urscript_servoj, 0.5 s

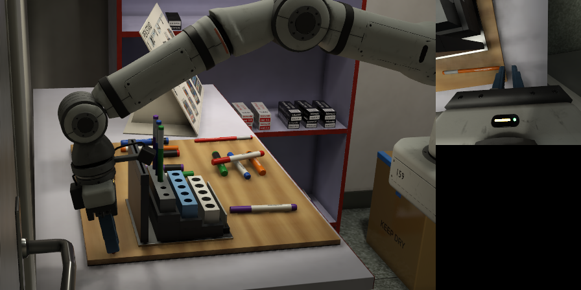R joints -3 68 52 2 71 7, 741 37 49, -19 2 -98, 10 100 0, 15. Torso joints 554. Base. Camera 865 1089 630, -26 -90 -36, -97 26 4
servoj([-0.0444, 1.1862, 0.9051, 0.0316, 1.2425, 0.1290])
rq_move(221)
set_torso([0.554])
set_base([0.000, 0.000, 0.0000])

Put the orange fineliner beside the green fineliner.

servoj([-0.0389, 1.2188, 0.9037, 0.0278, 1.2114, 0.1105])
